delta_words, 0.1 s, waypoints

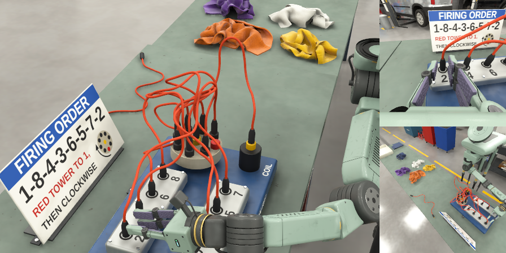R -103 788 786, -83 34 43, 46 1 89, 24. Base. Camera 911, 0 57 82, 100 0 0

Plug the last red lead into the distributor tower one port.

R right 40 up 70 near 20 tipaway 0 open 5 B500500500
